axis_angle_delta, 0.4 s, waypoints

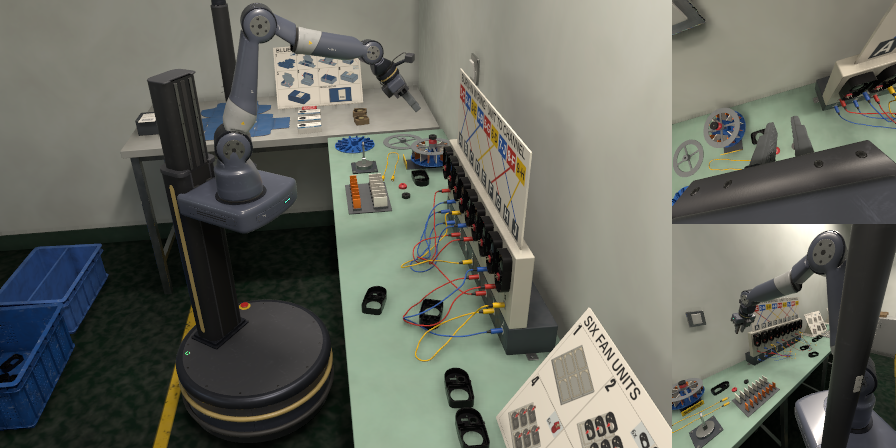R 484 389 331, 49 36 -79, 59 -81 0, 23. Base. Camera 1310 -1245 956, -50 71 -49, 83 55 -6

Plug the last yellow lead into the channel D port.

position: -4.5 2.6 -5.9; rotation: -0.13 0.33 -0.94 27.4
base: 0.0 0.0 0.0
